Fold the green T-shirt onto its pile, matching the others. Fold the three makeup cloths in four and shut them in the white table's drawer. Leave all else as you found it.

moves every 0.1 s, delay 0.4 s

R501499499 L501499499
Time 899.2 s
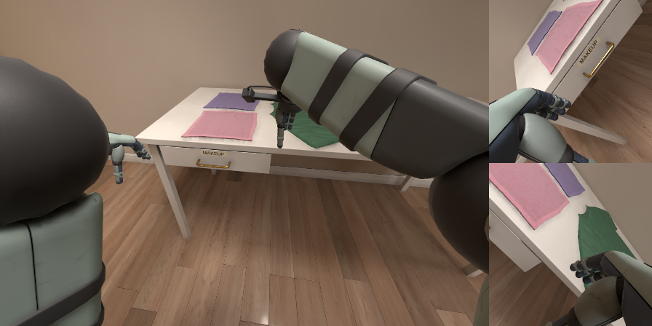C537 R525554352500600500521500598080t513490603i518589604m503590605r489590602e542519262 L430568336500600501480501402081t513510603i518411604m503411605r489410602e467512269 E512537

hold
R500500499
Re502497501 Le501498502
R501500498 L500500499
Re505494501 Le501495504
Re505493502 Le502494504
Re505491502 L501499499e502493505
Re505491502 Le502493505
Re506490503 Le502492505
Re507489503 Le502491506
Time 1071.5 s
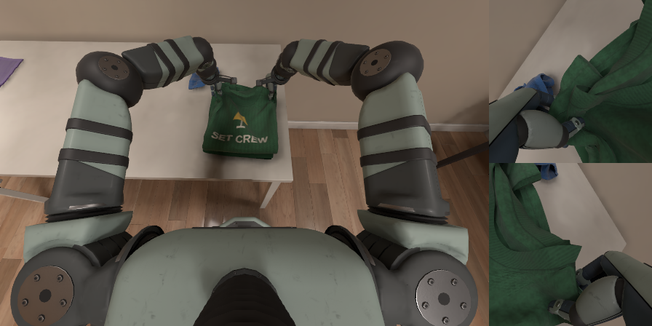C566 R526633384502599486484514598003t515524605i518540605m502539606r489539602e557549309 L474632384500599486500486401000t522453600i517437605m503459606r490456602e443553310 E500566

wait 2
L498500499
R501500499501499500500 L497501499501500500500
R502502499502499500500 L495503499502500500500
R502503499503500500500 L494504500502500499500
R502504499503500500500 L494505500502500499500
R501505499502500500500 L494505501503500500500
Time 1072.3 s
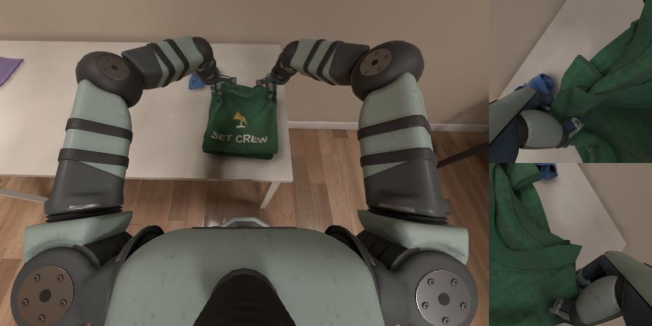C566 R526633384502599487483513598003t515524605i518540605m502539606r489539602e557549309 L474632384500599487500487401000t522453600i517437605m503459606r490456602e442553310 E500566

R502506499502500500500 L496506501
R502506500503500500500 L496506501502500500500
R502505500 L497505500502499500500
R501504499 L497503500502499500500
hold
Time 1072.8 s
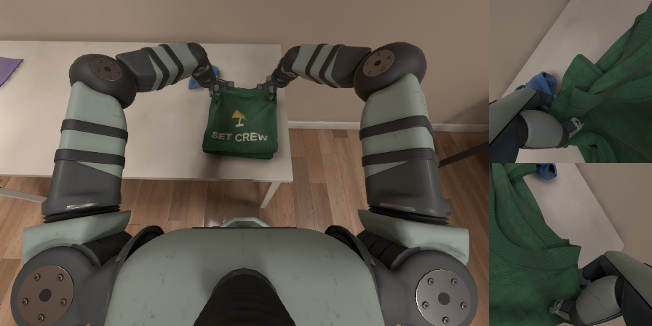C566 R527636384502600491483509598003t515525605i518541605m502539606r489539602e558550309 L471635385500600491499491400000t522453600i517437605m503459606r490456602e439555310 E500566

hold
hold
hold
hold
hold
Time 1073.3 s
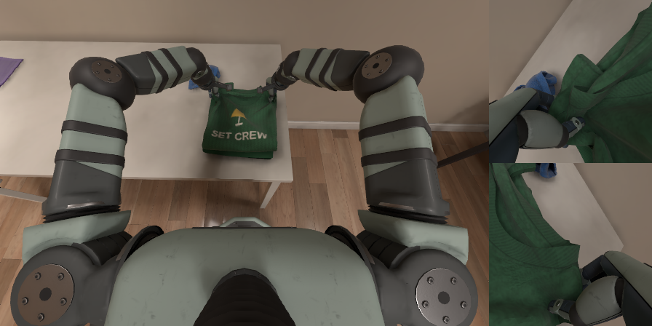C566 R527638385502600493483507598003t515525605i518541605m502540606r489539602e559551310 L471637386501600493499493400000t522453600i517437605m503459606r490456602e438556310 E500566

hold
hold
L498500499
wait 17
R501499500t501531487i497484492m502494496r499503501 L498499500t494487492i500508499m501508495r500496501
R501499501t499507499i500508502m500515502r498521504 L498499501t492512504i500496502m500487501r499485503
R501499502t498480502i501531503m499539501r498540502 L499499502t491544507i500483502m500467502r499466502
R501498502t498469500i500541501m500541500r498541499 L499499502t491551505i500479500m499457500r500464500
R500498502t499464498i498539497m500531498r501526497 L500498502t493554496i500482498m502463497
R500498502t499477496i498524495m501517497r503512497 L500498502t497537491m501482497r501487497
R500498501t500490498i499509498r503507498 L500498501t499514496m501493498r501493498
R499498501t500498499 L500498501t500499500r500496499
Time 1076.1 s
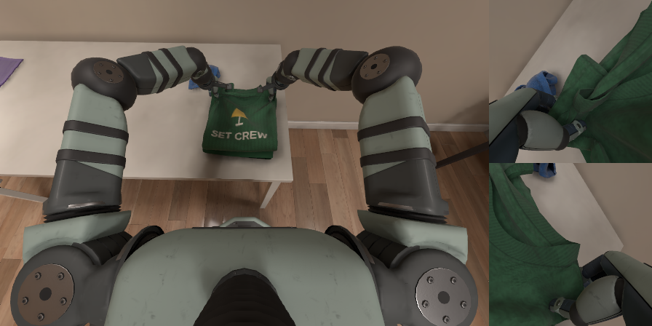C566 R527637386502600493483507598029t514519606i519558608m503563609r487566606e558551310 L470637387501600493499493400030t516474607i517426608m502439609r488434606e439556310 E500566

R500498502r500503499 L500498502t501491503i500501500r500500499
R500498502 L500498502t501487504i500504501m500502500r500505500
R500498502 L500498501t500486503i500506501m500505500r500507500
R500499501 L500498501t500492502i500502500r500506500
R500499501 L500498501t500498500m500502500
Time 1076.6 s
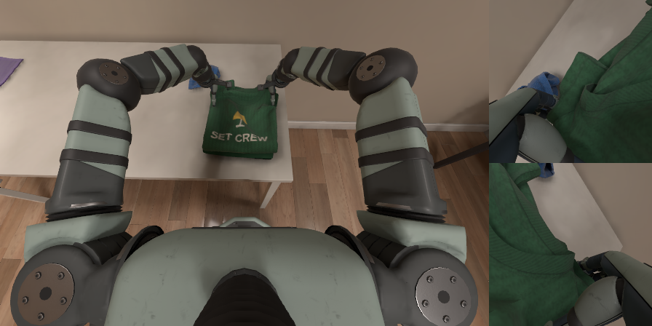C566 R527637387502600493483507598080t513490603i518587605m503588605r490587602e557552310 L470636389501600493500493400081t512513602i518414605m503412605r490413602e441557310 E500566

R500498502 L500498502t500502500m500501500r500502500
R500498502 L500498502t500503500i500495498
R500498502 L500499501t500503500r500501500
R501498501 L500499501
R501498502 L500498501t500502499m500499500
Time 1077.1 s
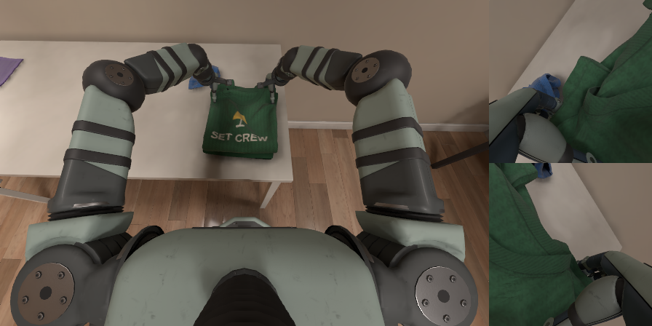C566 R527636389502600493483507598080t513491603i518588605m503588605r489588602e556553310 L470635390501600493500493400068t513501606i517423607m503417605r490420602e442558310 E500566

R501498502 L500498501
R500498501 L500498502
R500498501 L500499502
R500499501 L500498501i501495498
R500499502 L500498501i501496498
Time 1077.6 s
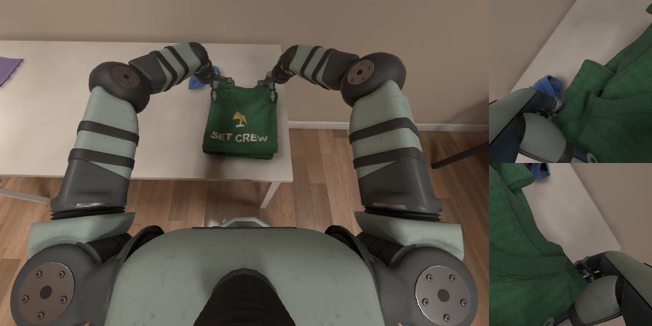C566 R527636391502600493483507598080t513491603i518588605m503588605r489588602e554555310 L470635392501600493499493400072t513504605i517422607m503417605r490421602e444559311 E500566

R500498502 L499498501
R500498501 L500499501t500504500i500492498m500496500r500491500
R500498501 L500498501
R500498502 L500498501
R500498502 L500498501r500497500
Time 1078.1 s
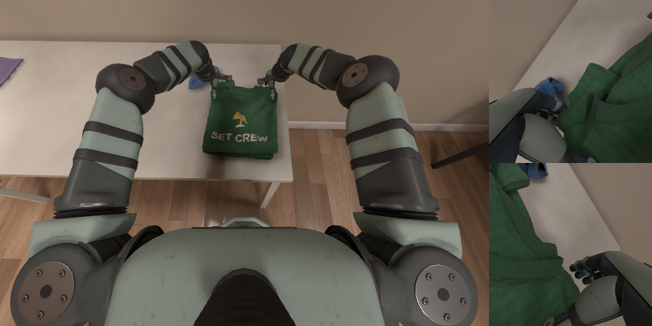C566 R527635393502600493483507598080t513491603i518588605m503588605r489588602e553556311 L470634394501600493499493400074t513505604i518421607m503416605r490421602e446560311 E500566

R500498501 L500498501
R501498500 L499498501
R501499500
L500499498
hold
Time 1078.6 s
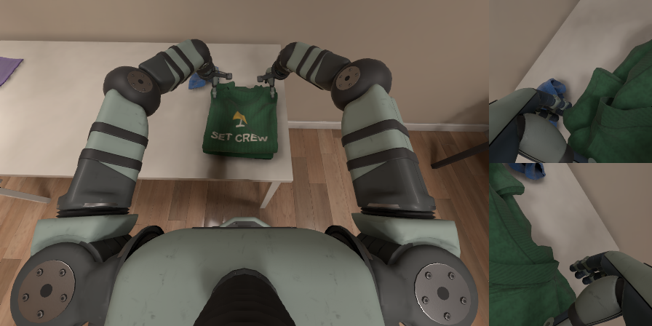C566 R527635395502600493483507598080t513491603i518588605m503588605r489588602e552557311 L471634396501600493499493400081t513509604i518413605m503412605r490412602e449561311 E500566

R500498498
hold
hold
R500493499501500501500 L499492498
R501485500502500501500 L499484499501501500500
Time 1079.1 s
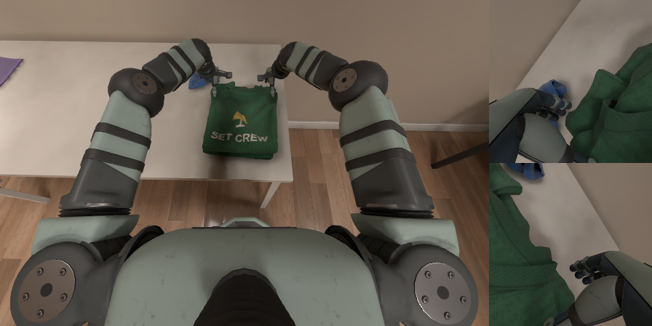C566 R527635395502600493483507598080t513491603i518588605m503588605r489588602e551558311 L470634396501600493499493400081t513509604i518413605m503412605r490412602e449562311 E500566

R502475499503501500500 L498475499503501500500
R503470496503500500500 L495471497503500500500
R507475487502498501500 L492476495502500500500
R512483478501495501500 L491484493
R516488473501495500500 L490489492501500500500
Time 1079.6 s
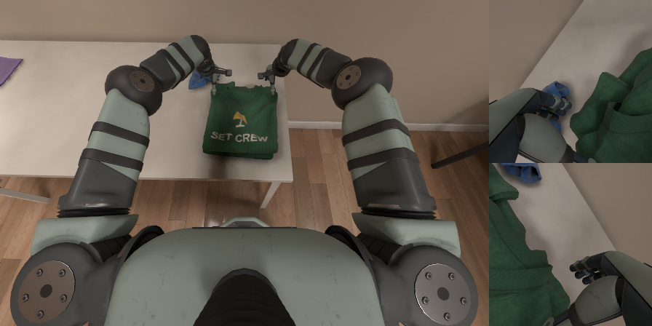C566 R527631396501600495483505598080t513491603i518588605m503588605r489588602e553553310 L470629397500600494498494400081t513509604i518413605m503412605r490412602e447557310 E500566

R516491471501496500500e531482488 L490492492
R515492470500497500500 L490493492501500500500
R515493470500497500500 L490494491
R515494470501497500500 L490494492501500500500
R515494470 L490495492
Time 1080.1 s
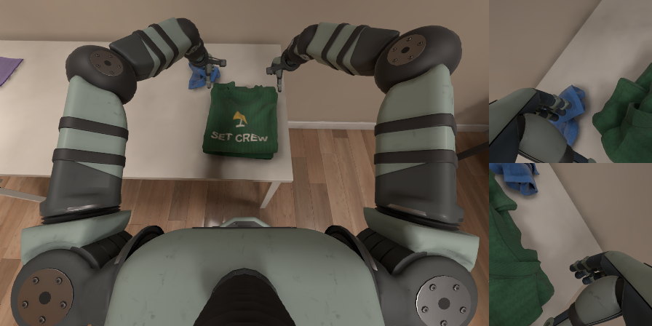C566 R533620387501600498477502597080t513491603i518588605m503588605r489588602e567539304 L466619395500600498499498400081t513509604i518413605m503412605r490412602e439549308 E500566

R516494471500498500500 L490494492
R516495471500497500500 L490495491
R515495471500497500500 L490496491
R515495471500498500500 L490496492501500500500
R515495471500498500500 L490496492
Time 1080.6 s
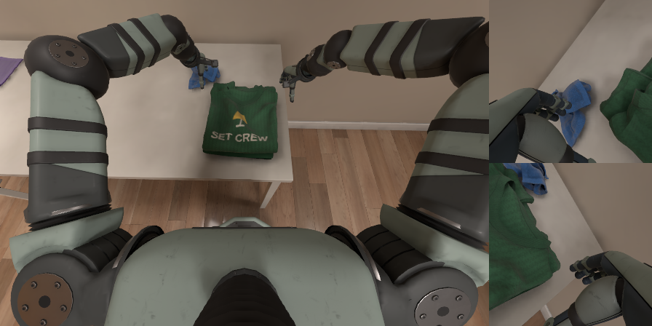C566 R541617371501600500473500596080t513491603i518588605m503588605r489588602e582531295 L460616391500600499499499400081t513509604i518413605m503412605r490412602e432544306 E500566

R515495471500498500500e524499480 L490495492e488500496
R512495476 L492496493
R509497483500499500500 L494498495
R504499491 L496499497
hold
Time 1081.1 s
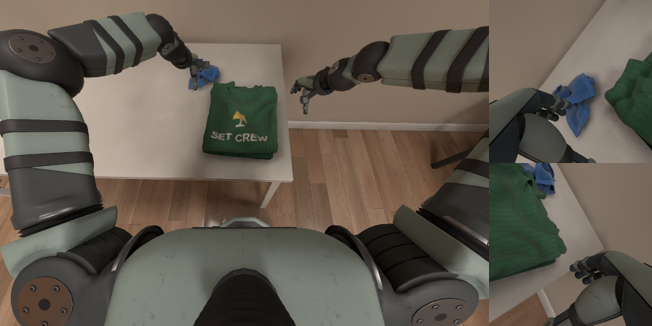C566 R550614355500600500468500595080t513491603i518588605m503588605r489588602e595527284 L455614387500600500499500400081t513509604i518413605m503412605r490412602e425542303 E500566

hold
L500499499
hold
hold
hold
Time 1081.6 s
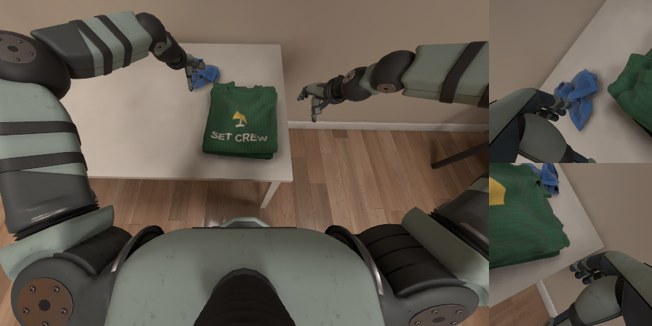C566 R553614350500600500467500594080t513491603i518588605m503588605r489588602e599527280 L453614386500600500499500400081t513509604i518413605m503412605r490412602e422542302 E500566

L500499499
hold
L500499499
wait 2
B502503500
B507513499
B513526498
R495499501 B520537497
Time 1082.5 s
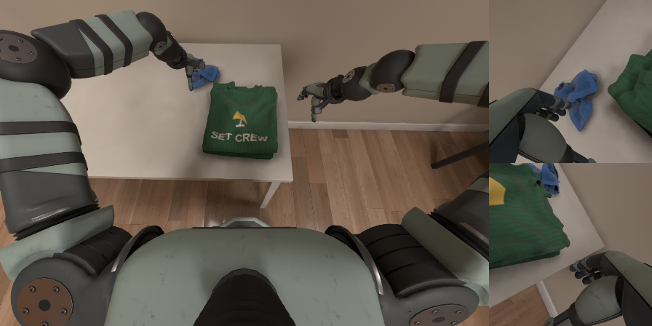C566 R553614350500600500467500594080t513491603i518588605m503588605r489588602e599527280 L453614386500600500499500400081t513509604i518413605m503412605r490412602e423542302 E500566

B525546497
B527550497
B527551497
B525547497
L503497497 B521539497
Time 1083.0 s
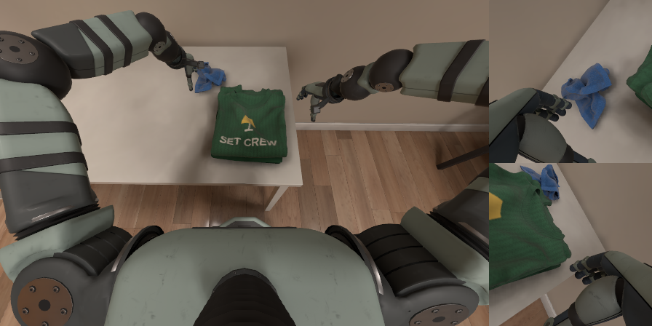C566 R552614350500600500467500594080t513491603i518588605m503588605r489588602e597527281 L452614387500600500499500400081t513509604i518413605m503412605r490412602e422542303 E500566

B515527498
B508514499
hold
hold
hold
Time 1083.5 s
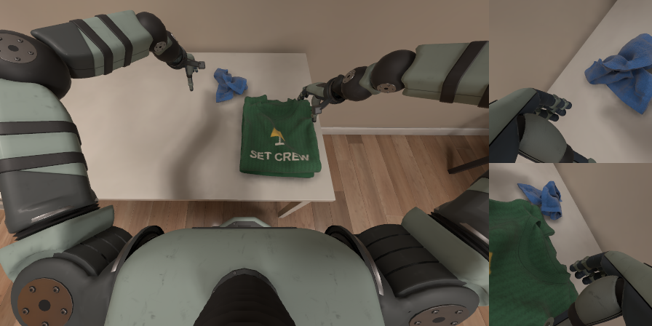C566 R553613349501600500467500594080t513491603i518588605m503588605r489588602e601527279 L454614386501600499499499400081t513509604i518413605m503412605r490412602e425541301 E500566

hold
hold
hold
hold
hold
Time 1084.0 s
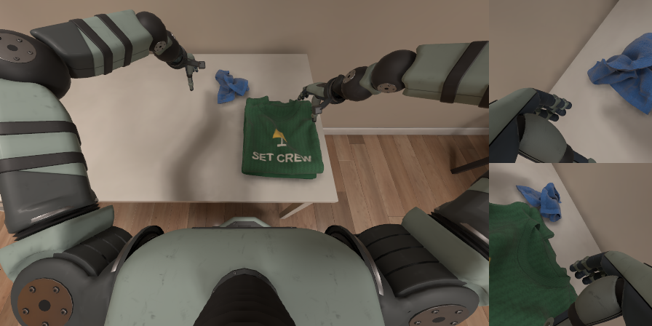C566 R552614350500600500467500594080t513491603i518588605m503588605r489588602e598527280 L453613386500600500499500400081t513509604i518413605m503412605r490412602e422542303 E500566

hold
hold
L504504500500503500500t500494501i500503501m500503500r500503500
L510509501501507500500t500491501i500506501m500507500r500506500
L516513502501511500500t500488500i500509500m500510500r500509500
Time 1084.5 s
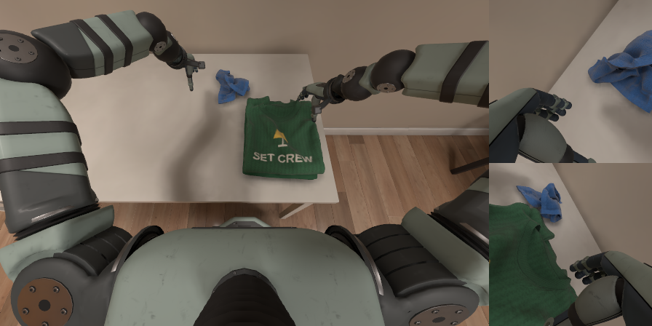C566 R553614350500600500467500594080t513491603i518588605m503588605r489588602e599527280 L453614386500600500499500400081t513509604i518413605m503412605r490412602e423542302 E500566

L520516503502513499500t500489500i500509500m500511500r500511500
L520517503502514499500t500497500i500509499m500510500r500511500
L518516502502515499500t500497500i500503500m500505500r500504500
L516515502502515499500t500498500i500503500m500503500r500503500
L515515502502515499500t500491500
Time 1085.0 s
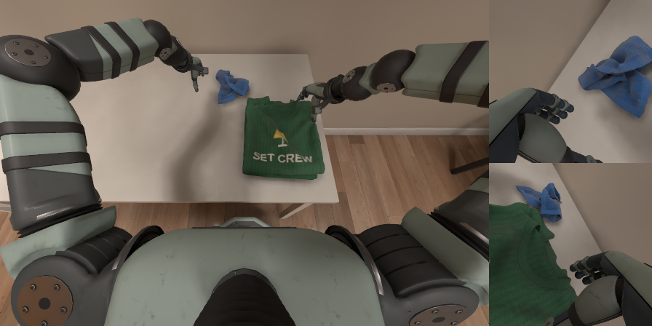C566 R553614350500600500467500594080t513491603i518588605m503588605r489588602e599527280 L460619387501600501484501401062t513497605i518423606m503422605r490421602e425545304 E500566

L512514502502515499500t500499500i500501500r500501500
L510514503502514500500t500497500i500501500m500502500r500501500
L512520505501514500500t500502500m500501500
L514525506500514499500
L510521504500512499500
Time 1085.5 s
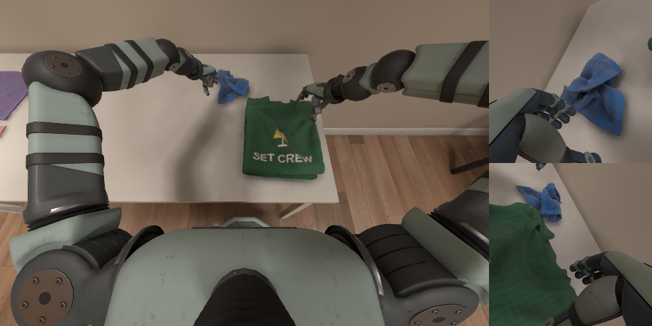C566 R553614350500600500467500594080t513491603i518588605m503588605r489588602e599527280 L469628389502600504456505410051t513491605i517427606m503428605r490427602e427552307 E500566

L504513502501508500500
L501506500500504500500
L499500499500501500500
L499498498
hold
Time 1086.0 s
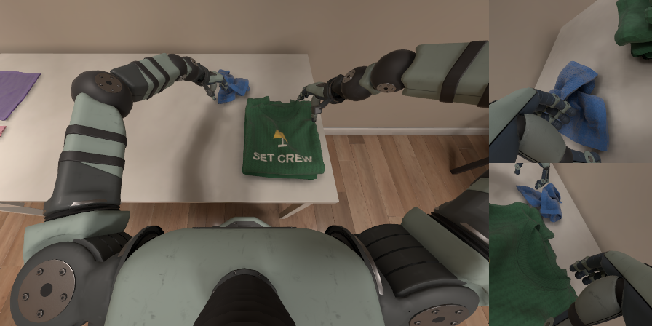C566 R553614350500600500467500594080t513491603i518588605m503588605r489588602e599527280 L474639392503600504437505423051t513492605i517428606m503429605r490428602e434563310 E500566

hold
L500502500
L501504500
L502507501
L503509502
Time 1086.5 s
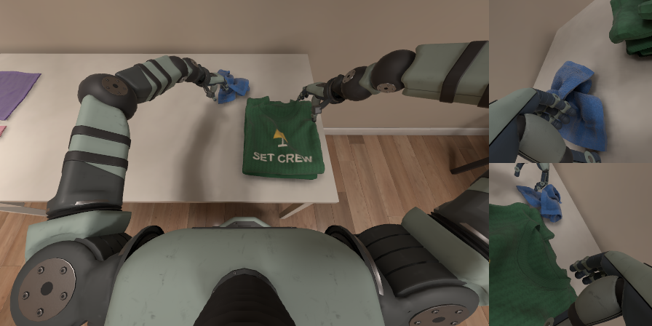C566 R553614350500600500467500594080t513491603i518588605m503588605r489588602e599527280 L474639393503600504436505423052t513492605i517428606m503429605r490428602e434564310 E500566

L503511502
L502510502
L502510502
L502509502
L503507501
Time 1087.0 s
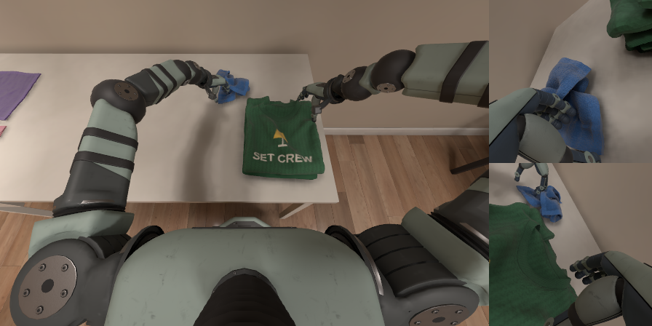C566 R553614350500600500467500594080t513491603i518588605m503588605r489588602e599527280 L476643394503600504436505423052t513492605i517428606m503429605r490428602e438569311 E500566

L501505500
L500504498m500499500
hold
Lt500498500
hold
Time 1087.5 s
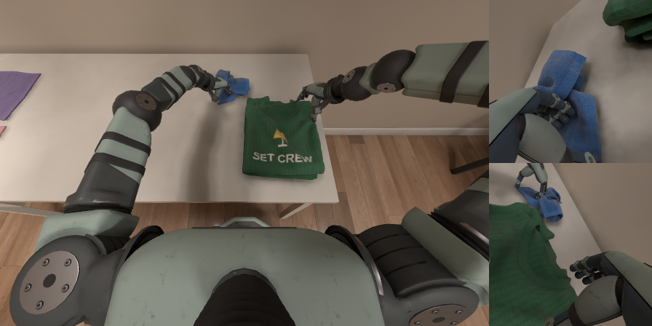C566 R553614350500600500467500594080t513491603i518588605m503588605r489588602e599527280 L477647396503600504436505423053t513494605i517428606m503429605r490428602e443575311 E500566

Li500501500m500502500r500501500
Lt500495500i500504500m500505500r500505500
hold
Li500504500m500505500r500505500
Lt500495500i500504500m500505500r500505500
Lt500495500i500505500m500505500r500505500
Lt500495500i500505500m500505500r500505500
